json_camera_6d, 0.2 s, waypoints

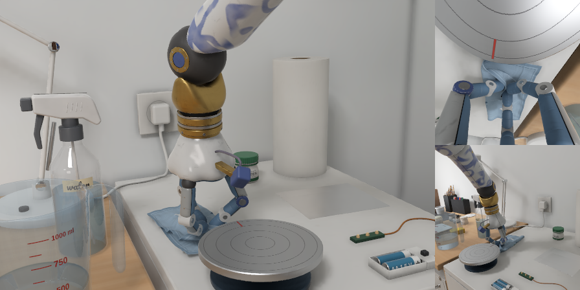R -19 119 711, 2 92 38, -100 5 -7, 4, tips 0 -15 138, 7 3 135, -7 4 135. Camera 308, -3 -97 -25
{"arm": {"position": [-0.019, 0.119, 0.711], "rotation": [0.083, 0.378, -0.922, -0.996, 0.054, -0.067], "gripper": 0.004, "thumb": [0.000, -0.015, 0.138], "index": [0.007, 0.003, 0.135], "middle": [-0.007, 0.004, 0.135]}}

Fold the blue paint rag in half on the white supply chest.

{"arm": {"position": [-0.021, 0.119, 0.710], "rotation": [0.108, 0.384, -0.917, -0.994, 0.058, -0.093], "gripper": 0.047, "thumb": [0.000, -0.036, 0.147], "index": [0.031, 0.018, 0.146], "middle": [-0.031, 0.018, 0.147]}}
